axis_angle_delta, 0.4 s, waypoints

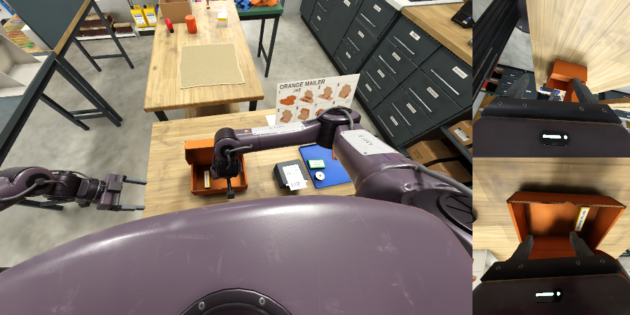R 368 -2 133, 28 3 -96, -11 99 0, 75. L 311 320 172, -3 -67 -74, 99 9 -12, 90. Base. Head -9 63. Camera 118 -6 763, 45 -7 -89, -15 -99 0

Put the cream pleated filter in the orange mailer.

right position: -1.3 -15.5 0.4; rotation: -0.01 0.03 -1.00 10.4; gripper: 8.1
left position: 0.0 0.0 0.1; rotation: 0.63 -0.77 0.13 0.1
base: 0.0 0.0 0.0
